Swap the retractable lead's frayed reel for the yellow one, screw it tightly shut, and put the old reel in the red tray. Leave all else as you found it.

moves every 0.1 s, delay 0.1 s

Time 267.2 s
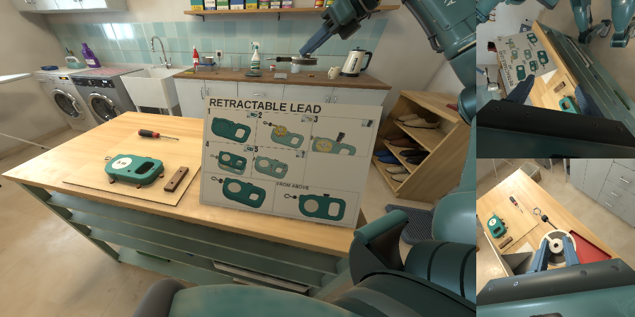C538 R549511386449571547568501573026e600519308 L417531286571568519435573480080e365540219

R553501518500507499500
R551502517501506499500
R540509513501505500500
R528520509500504500500
R514532505
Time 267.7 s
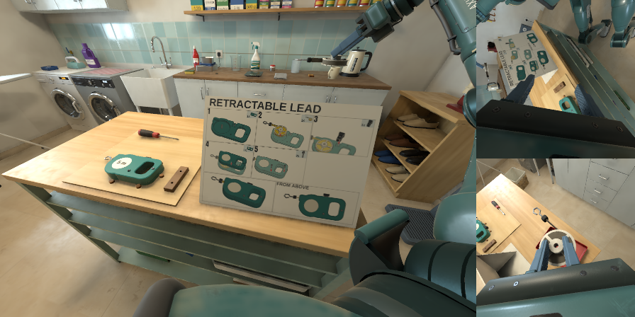C538 R575514395454571553576501566026e601520306 L417530286571568519435573481080e365540219

R505540501
R501543499
R500543499
R500544499
R500544499
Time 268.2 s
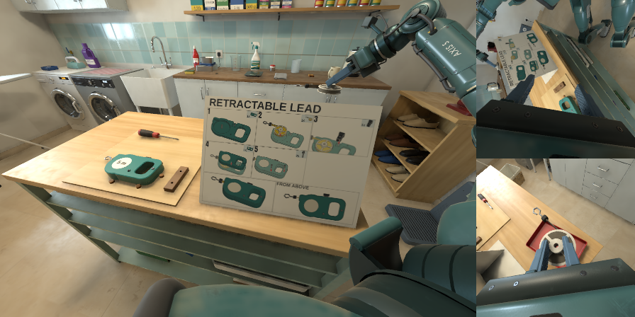C538 R577536396454571553576501565026e609531301 L417530286571568519435573480080e365540219

R500543499
R500544500500500499500
R501544500
R501543499
R501543499
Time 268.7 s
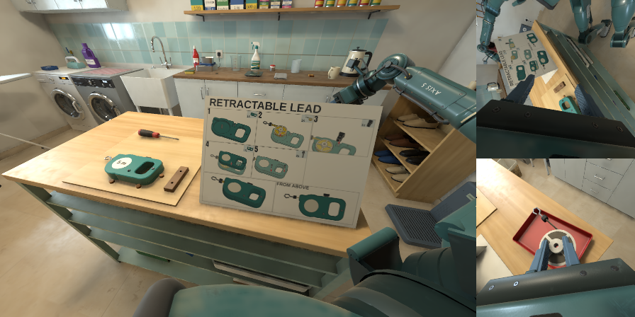C538 R577560396455572553576500565026e614538295 L417530286571568519435573480080e365540219

R501542499
R500534499
R500525499
R500515500
R500508500
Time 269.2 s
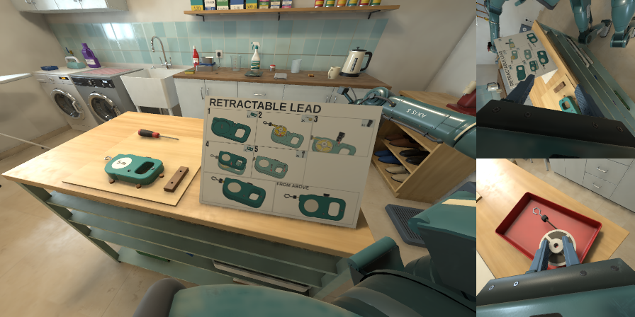C538 R577579396455572553576501565026e616541292 L417530286571568519435573480080e365540219

hold
R500501500
hold
R500500500
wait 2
R502507498501498501500
R503515497501497501500
